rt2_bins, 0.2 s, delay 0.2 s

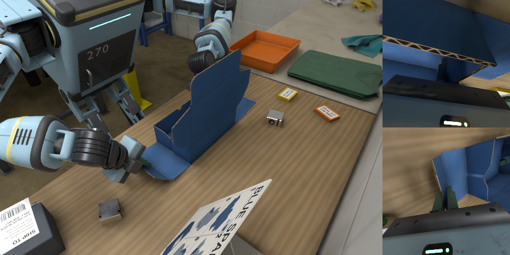R 535 -237 42, 0 56 -83, 1 83 56, 8. L 564 110 18, 42 1 -91, -1 100 0, 3. Base. Camera 937 -481 595, -49 55 -68, 77 64 -4

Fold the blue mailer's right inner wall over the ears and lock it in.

0 128 127 127 128 128 128 255 128 128 128 128 128 128 254 128 128 128
